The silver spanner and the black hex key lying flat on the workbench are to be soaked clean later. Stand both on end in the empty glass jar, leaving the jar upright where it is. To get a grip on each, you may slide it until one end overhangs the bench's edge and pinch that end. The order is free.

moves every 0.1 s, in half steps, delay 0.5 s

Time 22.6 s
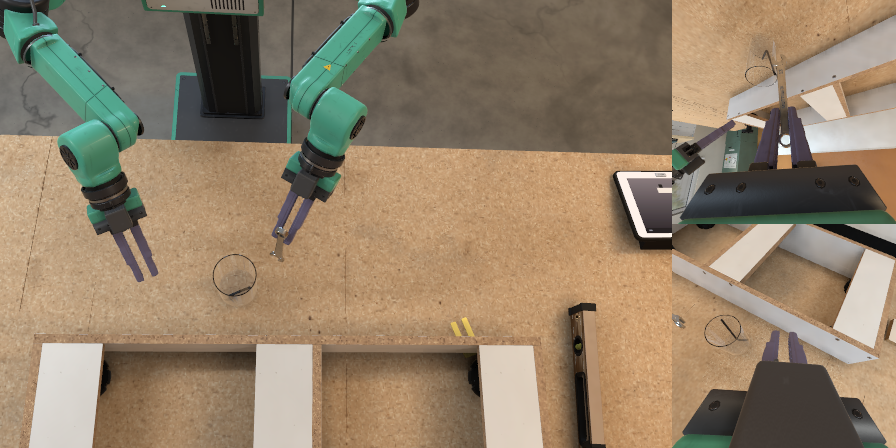C571 R447773313530570435409499458013e393737418 L499763326459570441588512453012e546732432

L478496490503496522500
L487496495502498513500
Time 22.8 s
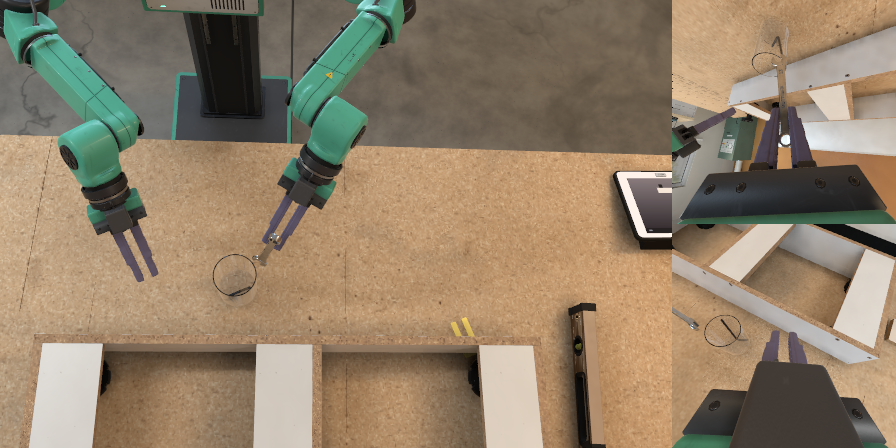C571 R447773313530570435409499458013e393737418 L496762324454566441587522456012e545734430

hold
L499496504
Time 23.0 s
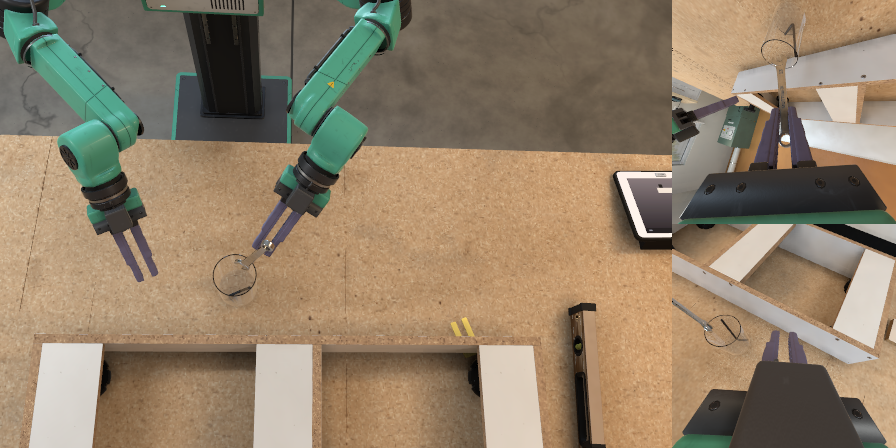C571 R447773313530570435409499458013e393737418 L492762321446560441584535459012e544736428

hold
hold
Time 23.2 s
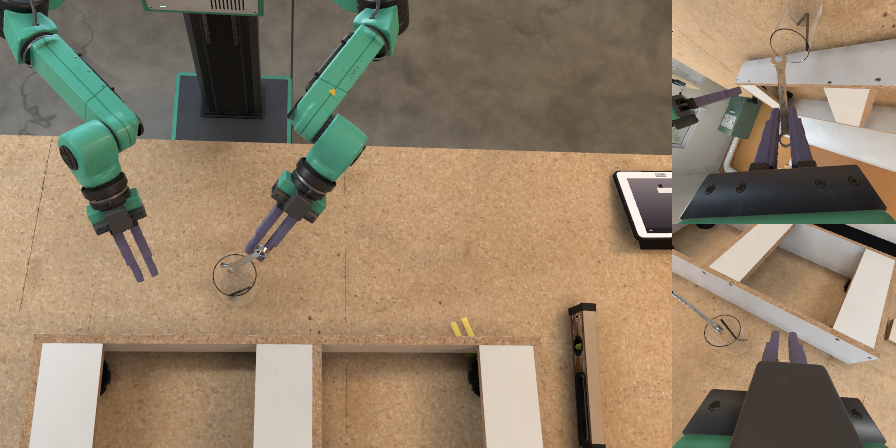C571 R447773313530570435409499458013e393737418 L490762319442556441582542460012e543737427

L499498504
hold
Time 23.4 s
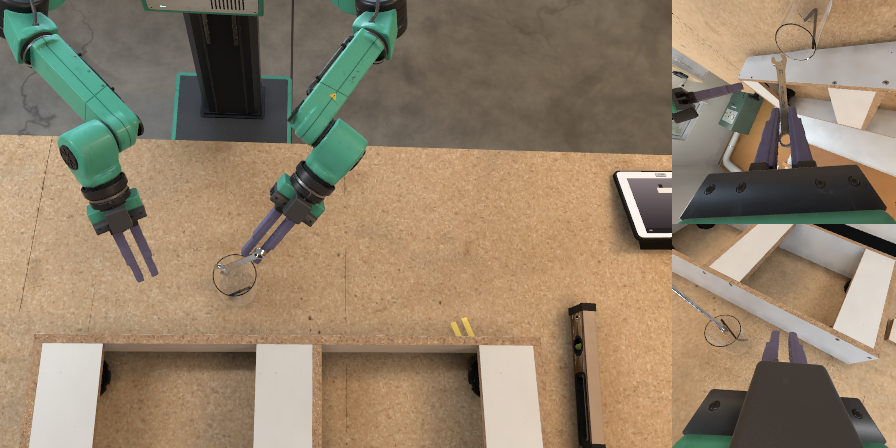C571 R447773313530570435409499458013e393737418 L489762319442556441581543460012e543737427

hold
hold
L498498506
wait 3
L504514506
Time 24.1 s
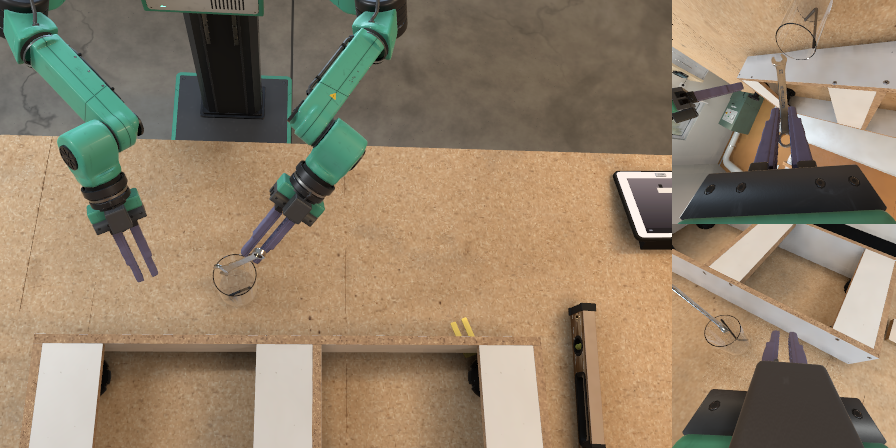C571 R447773313530570435409500458013e393737418 L489762319442556441581543460012e543737427

L511532506e507506505
L509546505
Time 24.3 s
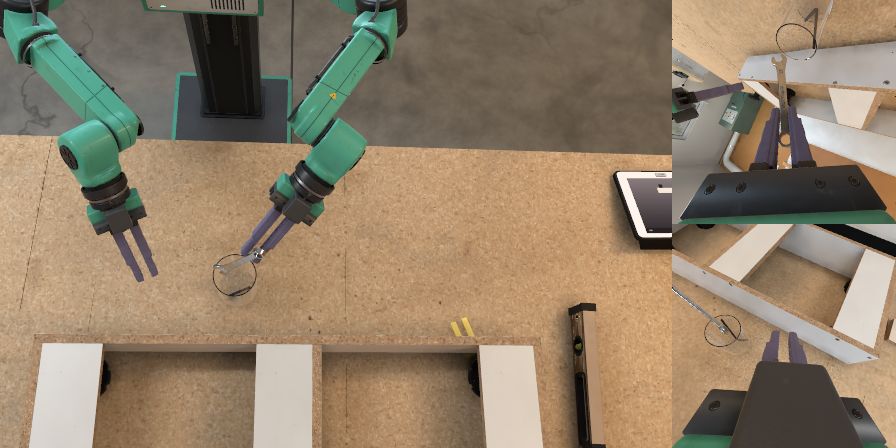C571 R447773313530570435409500458013e393737418 L489762319442556441581543460012e543737427

L502554505
L498562506500498500500
L497566503
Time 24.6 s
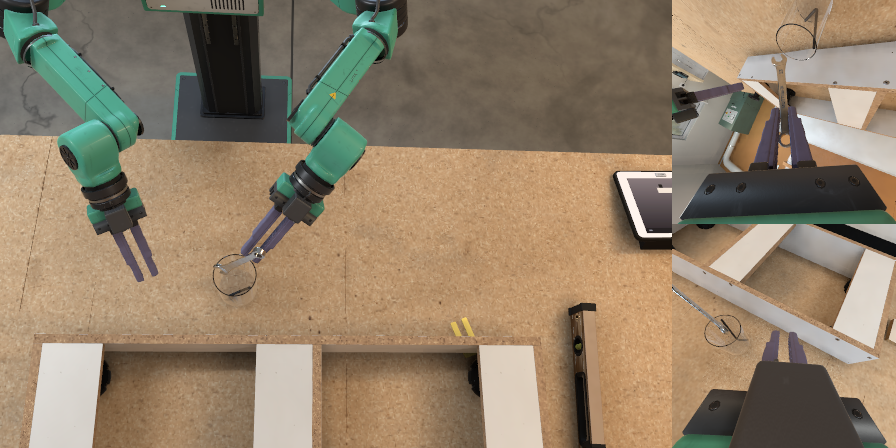C571 R447773313530570435409500458013e393737418 L489762319442556441581543460012e544738427

L497560503500500500500e495510492
L499554504
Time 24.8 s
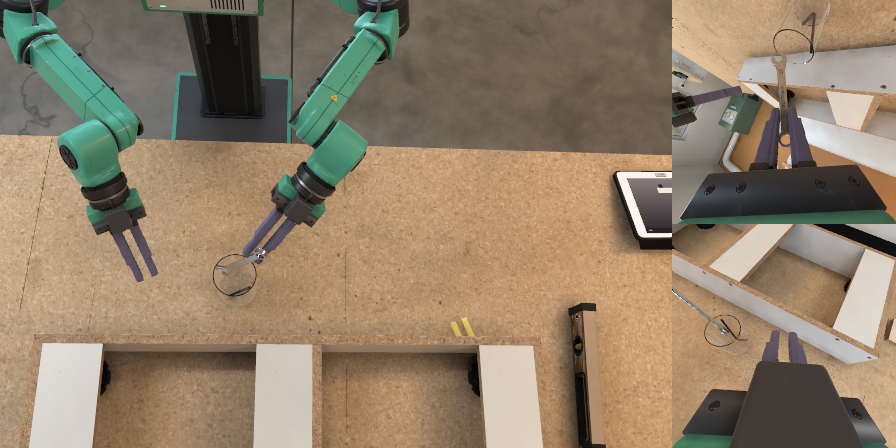C571 R447773313530570435409500458013e393737418 L491768320442556441581543460012e545738428

L498542506
L498536506e495510492
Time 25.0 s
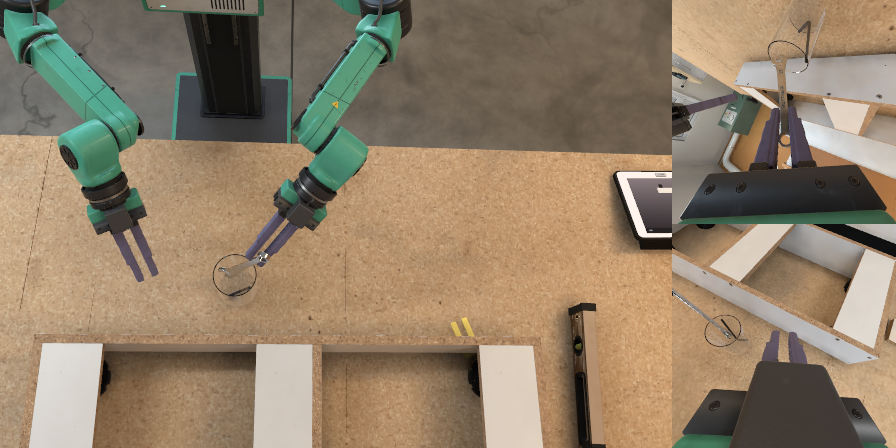C571 R447773313530570435409500458013e393737418 L491775320442556441581543461012e546740428

L499526504e490502492
L499516504
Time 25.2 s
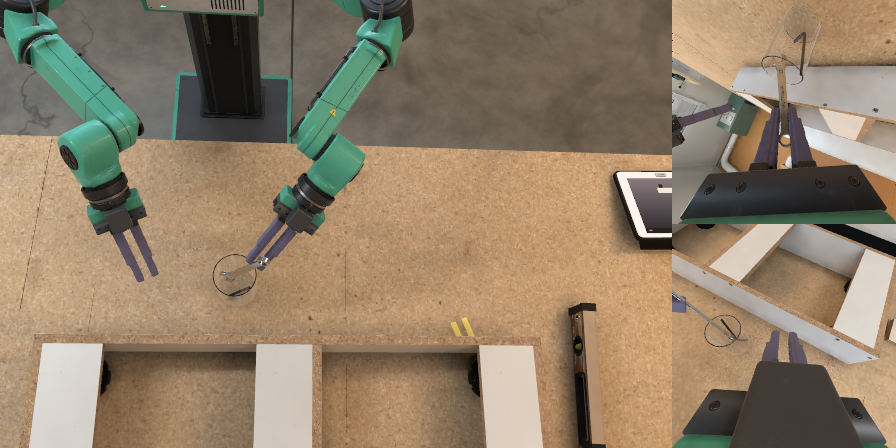C571 R447773313530570435409500458013e393737418 L491780320442556441582543461012e546742427

L499506504
hold
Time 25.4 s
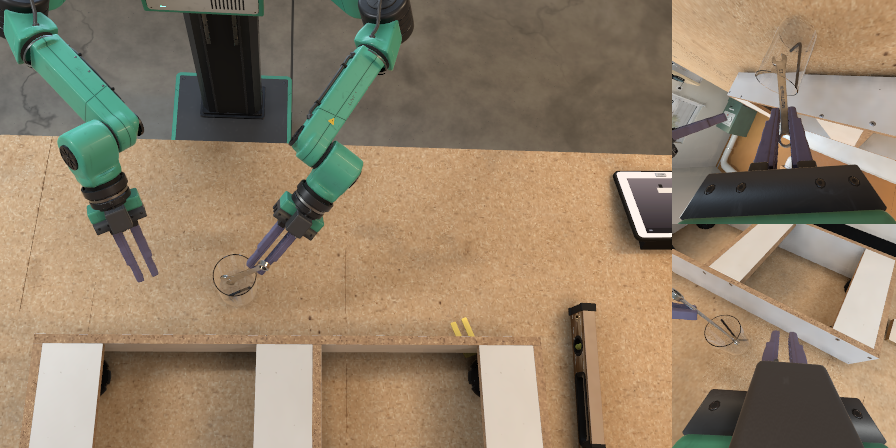C571 R447773313530570435409500458013e393737418 L491786320442556441581543461012e546743427

hold
L499498504500500500536
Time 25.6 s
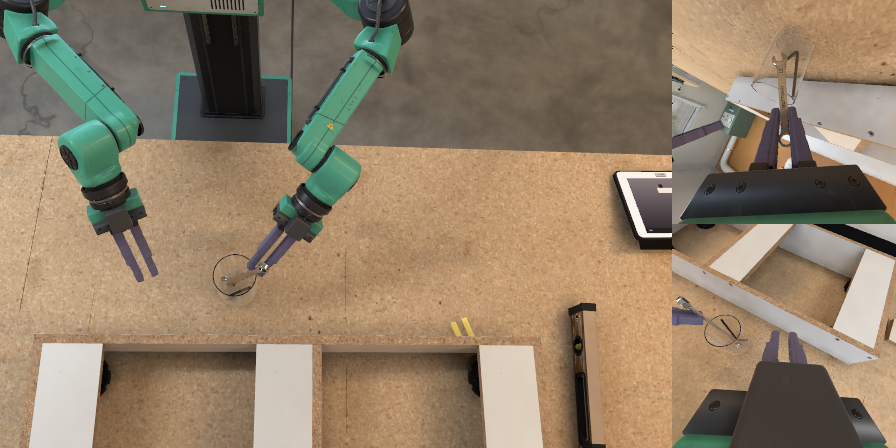C571 R447773313530570435409499458013e393737418 L491790320442556441581543461012e546743427

hold
hold
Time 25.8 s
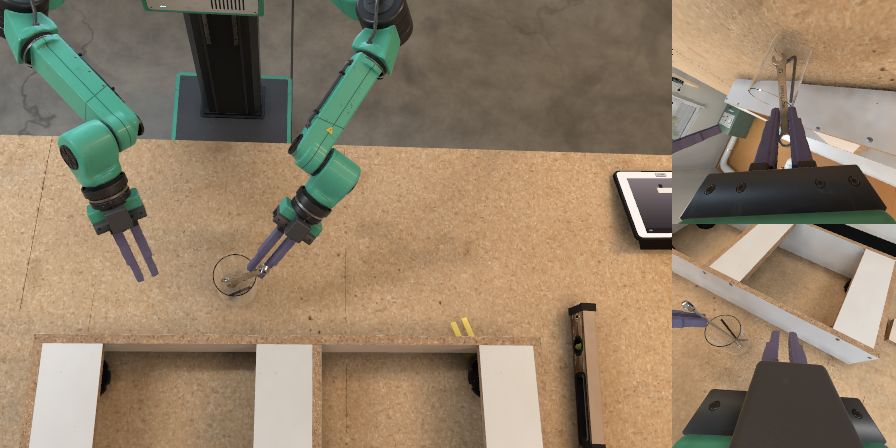C571 R447773313530570435409500458013e393737418 L491791320442556441581543461012e545743426

hold
hold
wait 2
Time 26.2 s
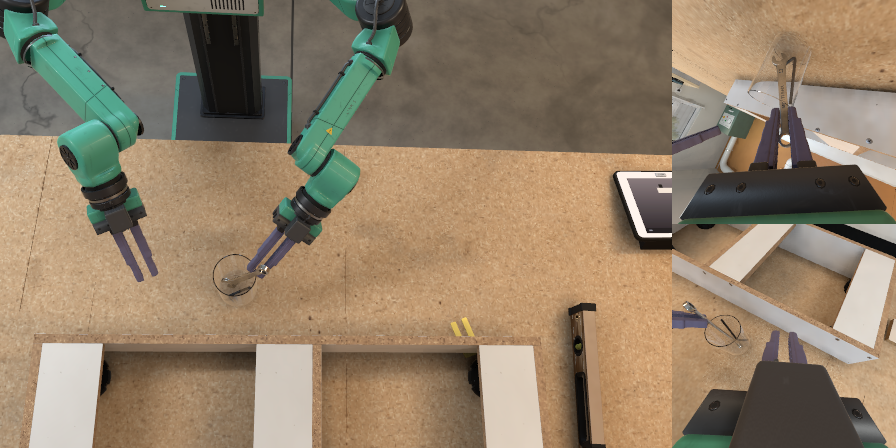C571 R447773313530570435409500458013e393737418 L491791320442556441581543461012e545743426

hold
L501496504
L507488511
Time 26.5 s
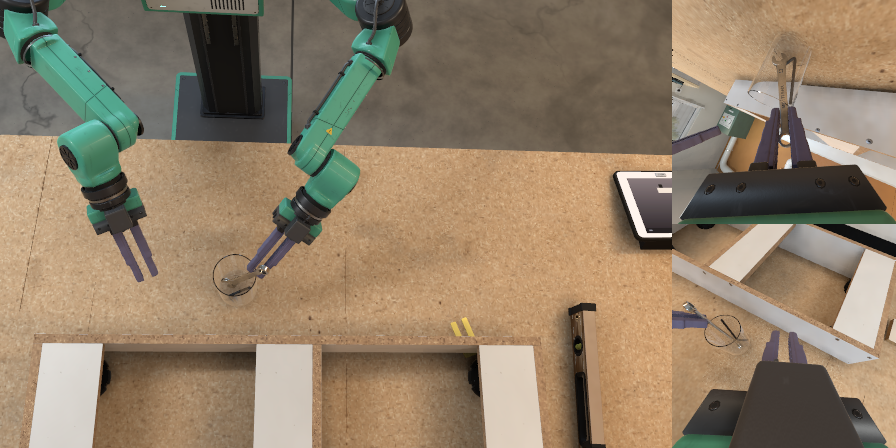C571 R447773313530570435409500458013e393737418 L491791320442556441581543461012e545743426

L514478520
L523466530
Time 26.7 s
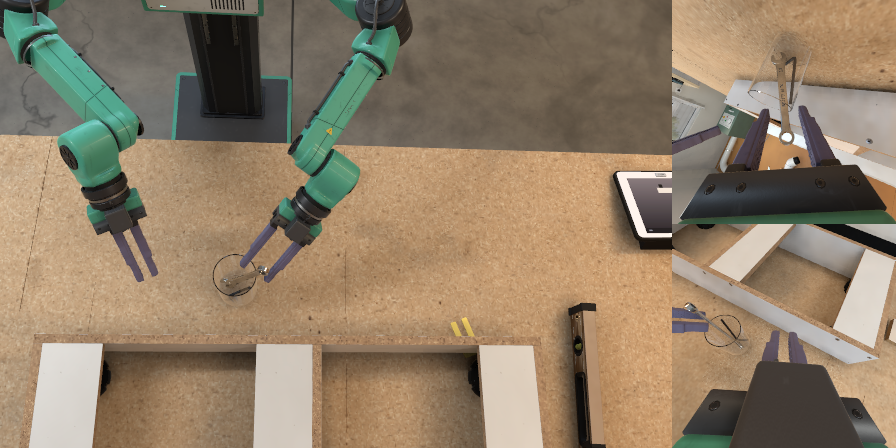C571 R447773313530570435409499458013e393737418 L491791320442556441581543461048e545743426

L529458536
L537450544
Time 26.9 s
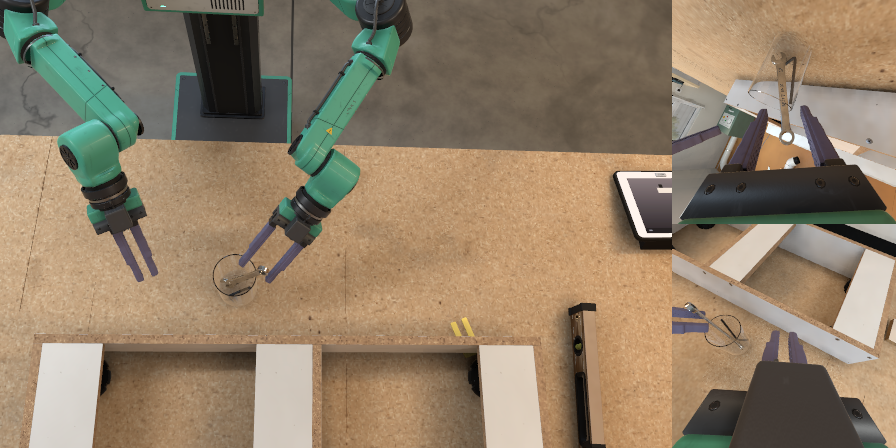C571 R447773313530570435409500458013e393737418 L491791320442556441581543461048e545743426

L542446547
L540450547
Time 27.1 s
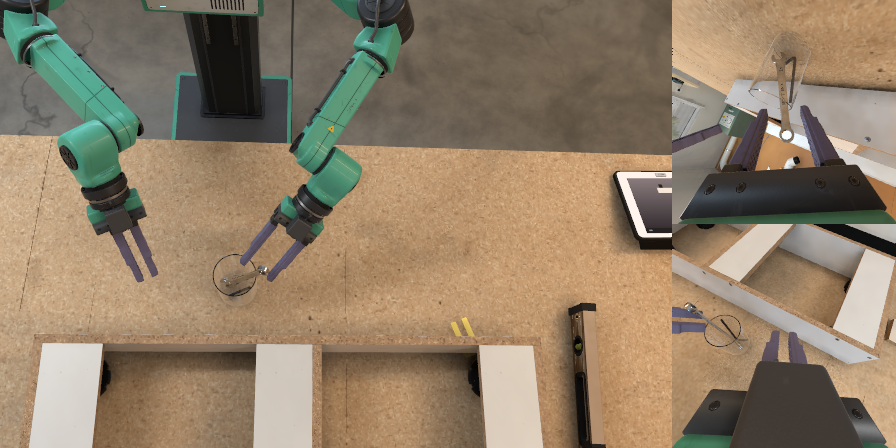C571 R447773313530570435409500458013e393737418 L492789321442556441581543461048e547742428

L537458544
L531468537
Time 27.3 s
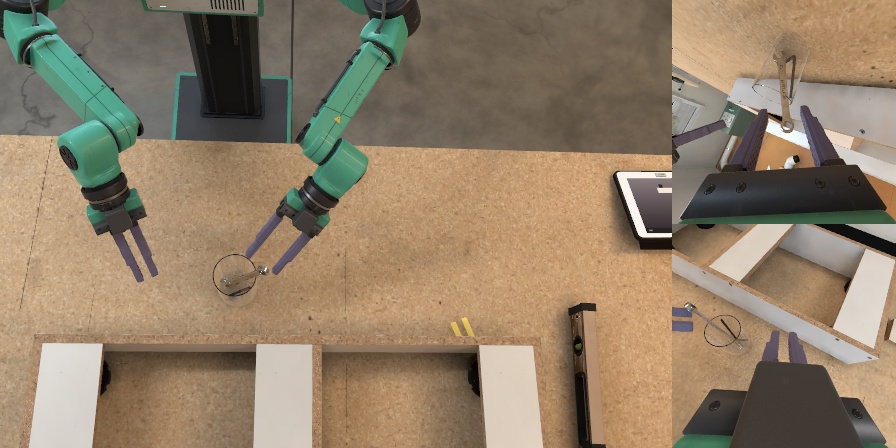C571 R447773313530570435409500458013e393737418 L495785325442556440582543461048e551740432

L523474530
L511484517
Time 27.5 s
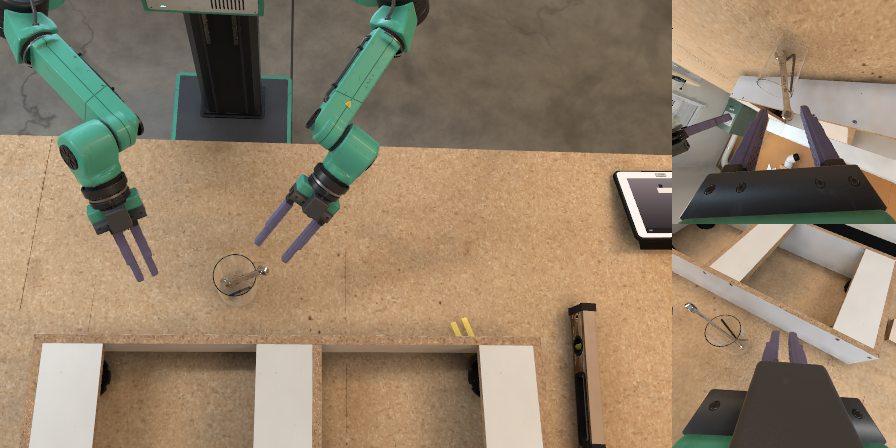C571 R447773313530570435409500458013e393737418 L500779330442556440582543461048e555738438

hold
hold
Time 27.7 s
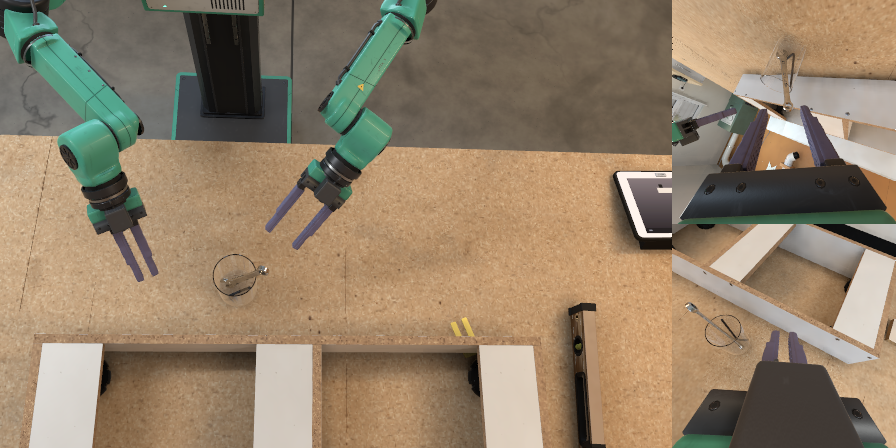C571 R447773313530570435409500458013e393737418 L505774335442556440582543461048e558738443

hold
hold
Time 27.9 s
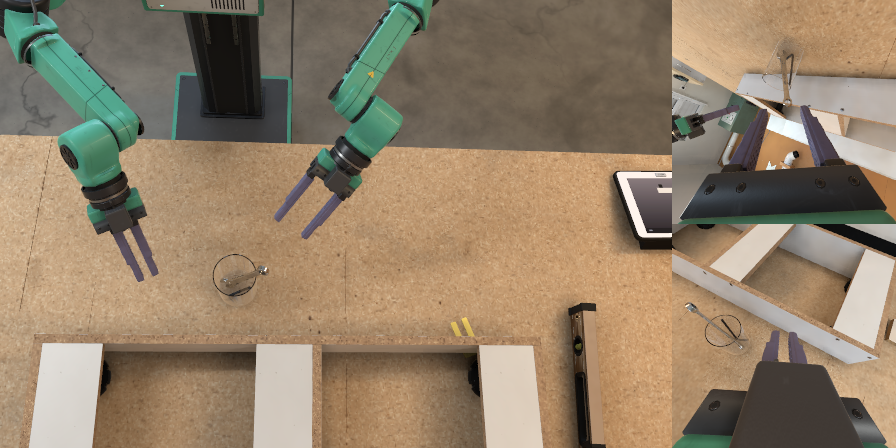C571 R447773313530570435409499458013e393737418 L507772337442556440581543461048e560738446

hold
hold
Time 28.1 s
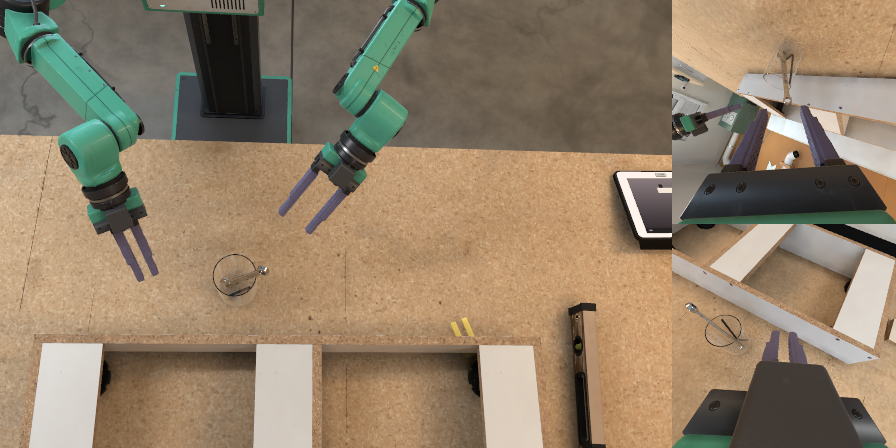C571 R447773313530570435409499458013e393737418 L508771338442556440581543461048e560739446

hold
hold
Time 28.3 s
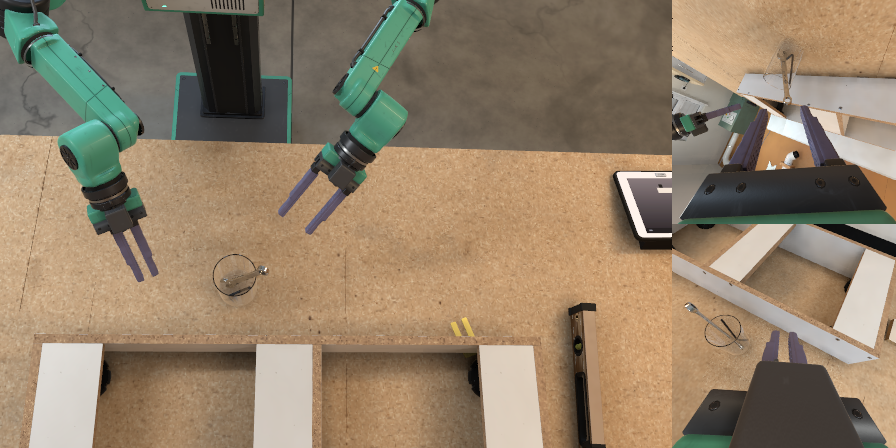C571 R447773313530570435409500458013e393737418 L508772338442556441581543461048e560739446

hold
R499498504
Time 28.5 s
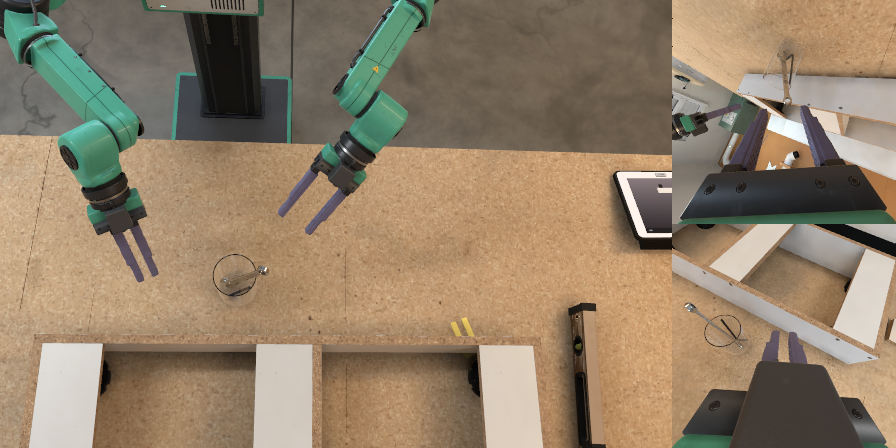C571 R447773313530570435409499458013e393737418 L508772338442556441581543461048e560739446

hold
L499498504
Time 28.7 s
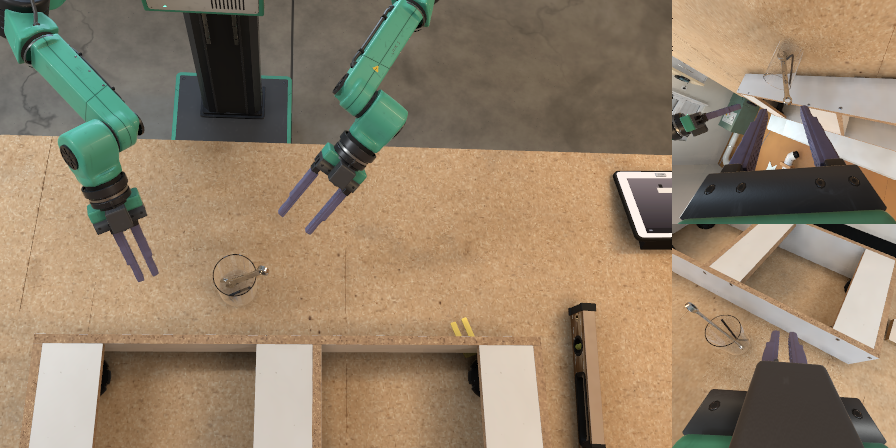C571 R447773313530570435409499458013e393737418 L508771338442556441581543461048e560739446

hold
hold
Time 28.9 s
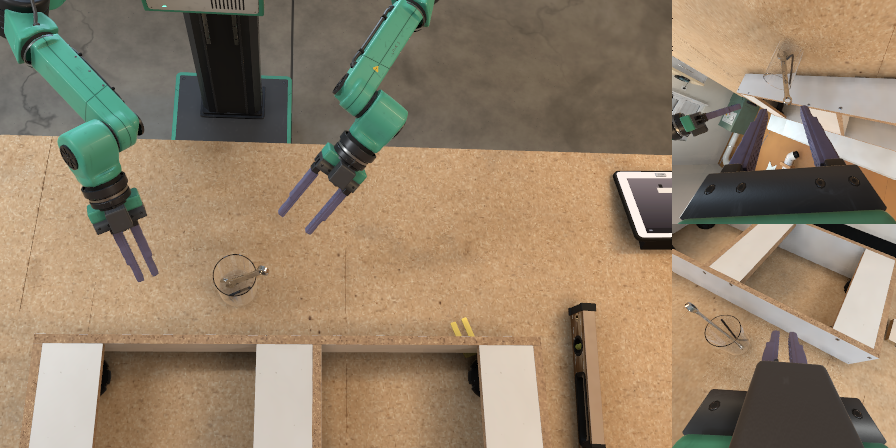C571 R447773313530570435409499458013e393737418 L508772338442556441581543461048e560739446

hold
hold
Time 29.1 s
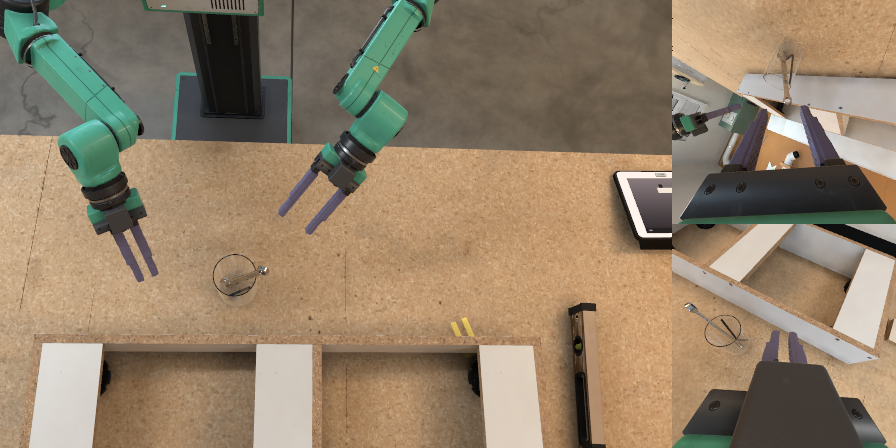C571 R447773313530570435409499458013e393737418 L508772338442556441581543461048e560739446

done
